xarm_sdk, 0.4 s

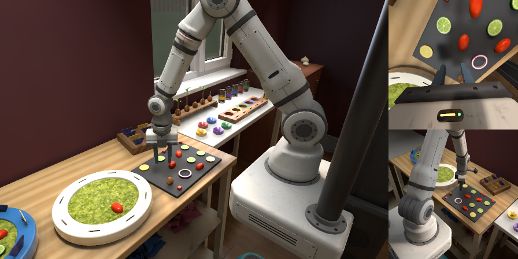R 478 153 876, -1 1 -100, -71 -70 0, 36. Base. Camera -101 689 1406, 56 -69 -45, -77 -64 3
arm.set_servo_cartesian([478.0, 152.9, 876.3, 179.7, 0.7, -45.5])
arm.set_gripper_position(282)
base.move(0.0, 0.0, 0.0)

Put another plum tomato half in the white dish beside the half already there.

arm.set_servo_cartesian([489.1, 97.0, 857.1, 179.8, 0.3, -56.9])
base.move(0.1, 0.1, 0.0)
